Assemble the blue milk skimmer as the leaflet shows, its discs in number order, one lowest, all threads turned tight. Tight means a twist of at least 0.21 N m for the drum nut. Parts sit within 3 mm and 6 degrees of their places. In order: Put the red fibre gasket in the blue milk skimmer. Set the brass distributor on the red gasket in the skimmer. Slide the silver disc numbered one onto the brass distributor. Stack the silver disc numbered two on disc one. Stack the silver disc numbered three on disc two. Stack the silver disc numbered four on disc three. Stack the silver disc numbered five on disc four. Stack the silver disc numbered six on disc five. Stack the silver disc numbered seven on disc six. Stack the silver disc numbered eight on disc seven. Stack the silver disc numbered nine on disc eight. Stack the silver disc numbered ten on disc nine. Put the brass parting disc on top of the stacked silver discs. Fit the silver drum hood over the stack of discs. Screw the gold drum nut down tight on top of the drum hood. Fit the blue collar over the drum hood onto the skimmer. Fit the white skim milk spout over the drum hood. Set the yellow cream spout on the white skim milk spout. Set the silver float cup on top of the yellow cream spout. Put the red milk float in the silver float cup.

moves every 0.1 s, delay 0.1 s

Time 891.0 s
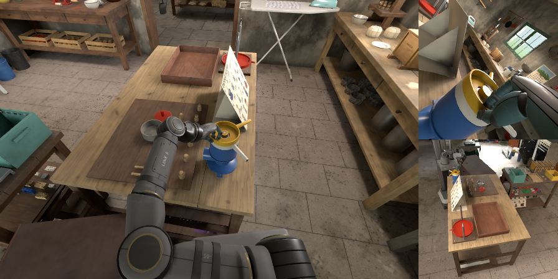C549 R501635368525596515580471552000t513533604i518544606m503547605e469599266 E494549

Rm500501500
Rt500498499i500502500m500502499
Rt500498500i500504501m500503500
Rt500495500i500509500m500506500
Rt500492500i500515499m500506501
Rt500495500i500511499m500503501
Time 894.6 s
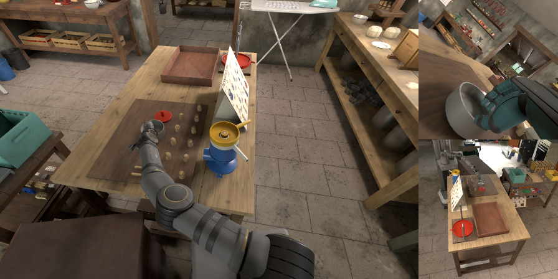C549 R429665405491590542482457589016t513525604i518554605m503554605e477614295 E494549

R501509500
R502518500
R502523501
R502520501
R501513501
hold
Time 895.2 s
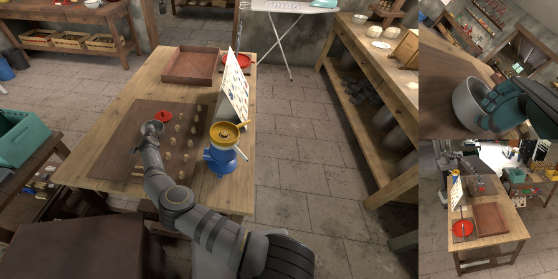C549 R429671405491591542482457589016t513525604i518554605m503554605e478619296 E494549

hold
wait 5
R500498500
hold
hold
R501499500
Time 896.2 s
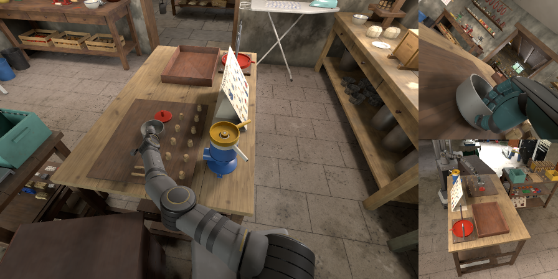C549 R429673405491591542482457589016t513525604i518554605m503554605e478620297 E494549

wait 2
Rt500505500i500496500m500496500
hold
Rt500505500i500495500m500496500
Rt500505500i500495500m500495500
Rt500505500i500495500
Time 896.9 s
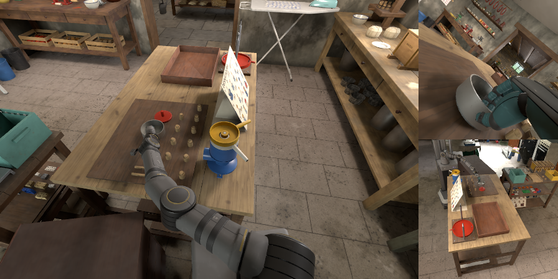C549 R429672405491590542482457589007t513529605i518549605m503549605e478620297 E494549

Rt500505500i500495500m500495500
Ri500495500m500495500
Rt500502499i500498499m500499500
Rt501506498i499496498m501499499
Rt501511496i499494497m501498498
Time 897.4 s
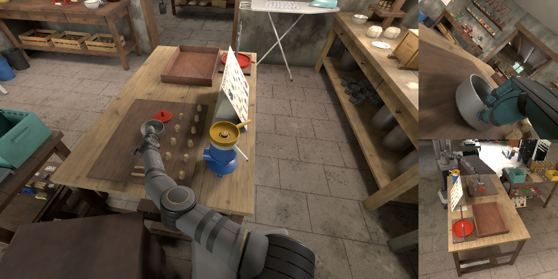C549 R429672405491591542482457589001t513532605i518545606m503546606e478620297 E494549

R501498500
R501495500i500493497m500497498
R501486500
R501474500
R505461498501502500500i499494498
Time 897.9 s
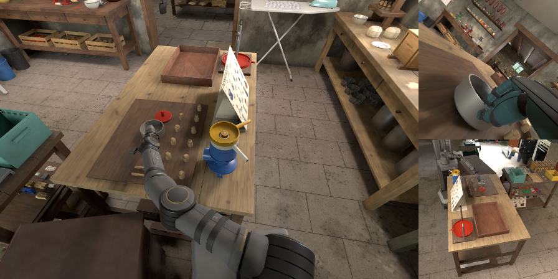C549 R429670405491591542482458589000t513534604i518545605m504546605e478619297 E494549

R512451494501505500500
R524447487500510500500e486463469
R536448480500515500500
R546451476500519500500
R551453474500521500500
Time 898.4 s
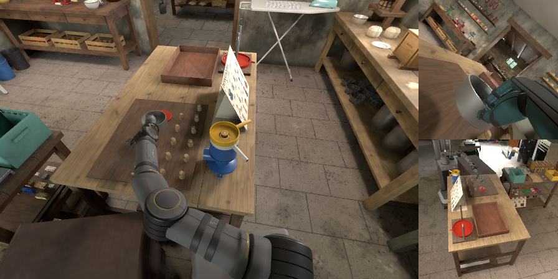C549 R437652401496590543491457590000t512534604i517545605m503546605e473605288 E494549

R553454473500522500500
R554455473500523500500
R554455473500523499500
R554455473500524499500
R555456473500524499500
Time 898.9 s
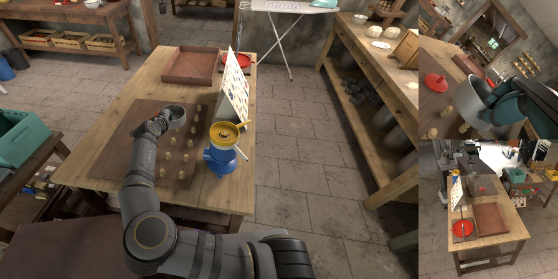C549 R458634390508590542518457589000t512534604i517545605m503546605e471596272 E494549

R557459472500524500500
R559466471500525500500e500500479
R560475470500526500500
R561485469500526499500
R561494469500526499500
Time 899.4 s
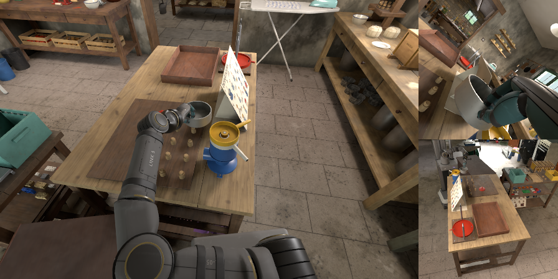C549 R481620378521591537547458578000t512534604i517545605m503546605e471594262 E494549

R557499472500524499500
R547502477500521499500
R533502485500515499500
R519501492
hold
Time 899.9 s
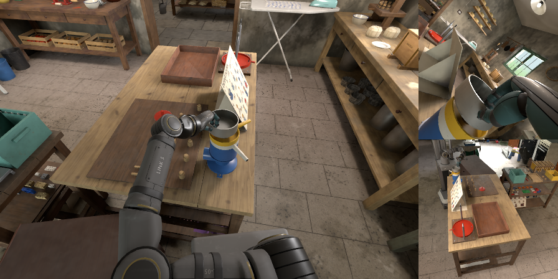C549 R500620368531591529566458561000t512534604i517545605m503546605e470597258 E494549

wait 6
R501500501
hold
hold
R501501500502500499500
R501502499503500498500
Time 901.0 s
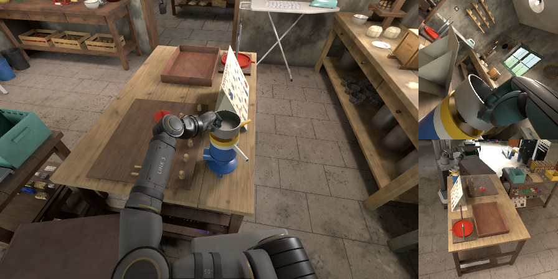C549 R502620367532590528567457560000t512534604i517545605m503546605e470598258 E494549

R501503498504500498500
R501504498504500497500
R501506499503500498500
R501507500
R501509500
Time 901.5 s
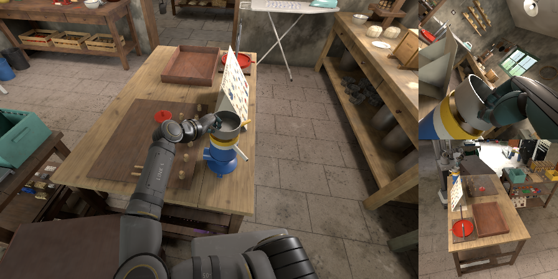C549 R502621367535588532566452558000t512534604i517545605m503546605e469601256 E494549

R501509500
R501509501
R502508501t502509497i500493497m500496498
hold
hold
